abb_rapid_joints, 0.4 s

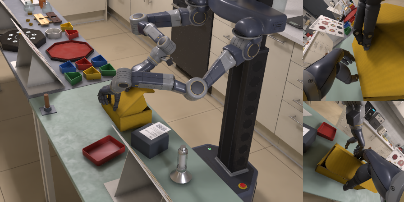R joints 16 80 -92 104 33 -88 88, 496 7 139, 16 0 -99, 99 2 16, 96, tips 15 -13 123, 21 106 124, 4 107 125, -13 106 122, -28 104 102. L joints 7 66 -43 41 74 -77 -63, 631 24 91, 2 -5 -100, -18 98 -6, 45, tips 9 -17 124, 20 -77 125, 4 -77 125, -13 -77 121, -28 -79 109. Torso joints 533. Base. Camera 1152 1561 1118, -36 -77 -53, -91 41 2
T_ROB_R: MoveAbsJ [16.1,79.8,-92.4,103.9,33.1,-87.9,87.9], vmax, fine, tool0;
T_ROB_R: g_MoveTo 96.0;
T_ROB_R: Set_thumb [14.7,-12.9,122.7];
T_ROB_R: Set_index [20.9,105.7,124.2];
T_ROB_R: Set_middle [4.1,106.6,124.9];
T_ROB_R: Set_ring [-12.5,105.7,121.8];
T_ROB_R: Set_little [-28.0,104.0,102.5];
T_ROB_L: MoveAbsJ [7.4,66.0,-42.7,40.8,73.5,-77.0,-62.8], vmax, fine, tool0;
T_ROB_L: g_MoveTo 45.3;
T_ROB_L: Set_thumb [9.0,-16.7,123.6];
T_ROB_L: Set_index [20.2,-77.3,124.7];
T_ROB_L: Set_middle [3.9,-76.7,125.1];
T_ROB_L: Set_ring [-12.8,-77.4,121.4];
T_ROB_L: Set_little [-27.7,-78.9,109.5];
Set_torso [533.1];
Set_base [0.0,0.0,0.0];

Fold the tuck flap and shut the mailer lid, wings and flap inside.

T_ROB_R: MoveAbsJ [15.9,77.1,-96.9,100.3,24.9,-83.6,90.3], vmax, fine, tool0;
T_ROB_R: g_MoveTo 85.0;
T_ROB_R: Set_thumb [17.9,4.7,127.3];
T_ROB_R: Set_index [21.0,105.1,124.8];
T_ROB_R: Set_middle [4.0,104.3,125.3];
T_ROB_R: Set_ring [-12.4,105.7,121.8];
T_ROB_R: Set_little [-28.0,104.2,102.5];
T_ROB_L: MoveAbsJ [7.5,65.6,-42.9,41.4,73.4,-77.4,-61.9], vmax, fine, tool0;
T_ROB_L: g_MoveTo 44.9;
T_ROB_L: Set_thumb [25.4,-16.7,124.8];
T_ROB_L: Set_index [21.7,-76.3,125.8];
T_ROB_L: Set_middle [4.0,-76.0,125.3];
T_ROB_L: Set_ring [-12.8,-77.5,121.4];
T_ROB_L: Set_little [-27.6,-79.0,109.5];
Set_base [-0.1,0.0,0.0];
